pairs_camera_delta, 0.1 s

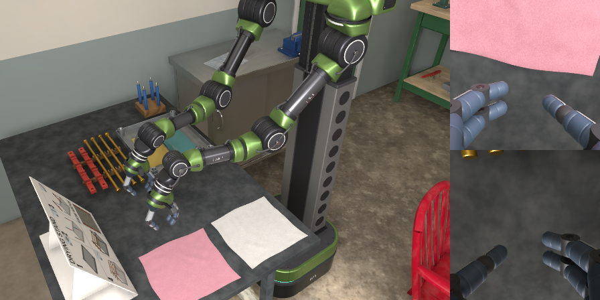R -316 149 1508, 1 80 60, 86 -31 41, 37, tips 0 -28 146, 12 26 147, -12 26 147. L -211 250 1375, 1 80 60, -80 36 -47, 37, tips 0 28 146, 12 -26 147, -12 -26 147. Base. Camera 1918, 0 -80 -61

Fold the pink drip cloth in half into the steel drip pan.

R: position x=+0 y=+0 z=+0 thumb thumb_x=+0 thumb_y=+1 thumb_z=+0 index index_x=+0 index_y=+0 index_z=+0 middle middle_x=+0 middle_y=+0 middle_z=+0 | L: position x=+1 y=+0 z=+0 thumb thumb_x=+0 thumb_y=+0 thumb_z=+0 index index_x=+0 index_y=+0 index_z=+0 middle middle_x=+0 middle_y=+0 middle_z=+0 | base forward=+1 left=+59 turn_left=+0.1
